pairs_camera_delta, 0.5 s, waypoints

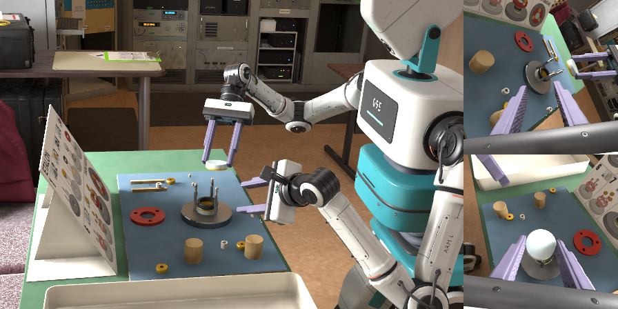R -37 15 1534, -21 91 -36, -96 -12 23, 54. L 32 99 1354, -53 14 83, 17 -95 27, 48. Base. Camera 766, 7 -92 -38

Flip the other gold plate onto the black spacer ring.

R: position x=-10 y=+17 z=+19 rotation rx=+9.7 ry=+1.8 rz=+0.6 grip=-9 | L: position x=-7 y=+52 z=+31 rotation rx=-35.8 ry=+1.2 rz=+8.5 grip=-10 | base forward=+0 left=+0 turn_left=+0.0
